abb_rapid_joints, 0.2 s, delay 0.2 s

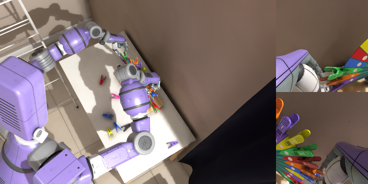R joints 100 24 -63 92 28 -113 53, 597 -152 260, -10 -35 -93, 96 -28 0, 8, tips 18 30 124, 15 60 126, 7 45 62, -10 43 56. L joints 88 25 -46 50 78 -57 -3, 691 143 135, -12 -41 -90, -96 28 0, 7, tips 16 -32 124, 17 -62 125, 7 -45 63, -10 -43 55. Torso joints 401. Base. Camera 163 -423 1462, 29 24 -93, 68 -73 3
T_ROB_R: MoveAbsJ [99.9,23.7,-62.8,92.1,27.6,-113.2,53.3], vmax, fine, tool0;
T_ROB_R: g_MoveTo 7.7;
T_ROB_R: Set_thumb [17.7,30.1,124.1];
T_ROB_R: Set_index [15.5,60.1,125.5];
T_ROB_R: Set_middle [6.8,45.3,62.5];
T_ROB_R: Set_ring [-10.0,43.2,56.0];
T_ROB_L: MoveAbsJ [87.9,25.5,-45.9,49.8,77.9,-56.7,-3.1], vmax, fine, tool0;
T_ROB_L: g_MoveTo 6.8;
T_ROB_L: Set_thumb [15.9,-32.0,123.7];
T_ROB_L: Set_index [16.5,-62.5,124.7];
T_ROB_L: Set_middle [6.9,-45.1,62.8];
T_ROB_L: Set_ring [-9.8,-43.2,55.5];
Set_torso [400.9];
Set_base [0.0,0.0,0.0];

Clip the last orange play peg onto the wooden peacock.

T_ROB_R: MoveAbsJ [99.5,23.0,-63.2,91.4,27.1,-112.7,53.7], vmax, fine, tool0;
T_ROB_R: g_MoveTo 0.0;
T_ROB_R: Set_thumb [16.7,46.1,119.1];
T_ROB_R: Set_index [18.5,43.3,118.5];
T_ROB_R: Set_middle [6.8,45.4,62.7];
T_ROB_R: Set_ring [-9.9,42.4,55.7];
T_ROB_L: MoveAbsJ [87.4,25.5,-46.1,51.1,77.4,-56.4,-1.8], vmax, fine, tool0;
T_ROB_L: g_MoveTo 0.0;
T_ROB_L: Set_thumb [18.9,-46.1,119.7];
T_ROB_L: Set_index [18.0,-49.9,120.6];
T_ROB_L: Set_middle [6.9,-45.1,62.9];
T_ROB_L: Set_ring [-9.8,-43.3,55.5];
Set_base [0.0,-0.2,0.0];
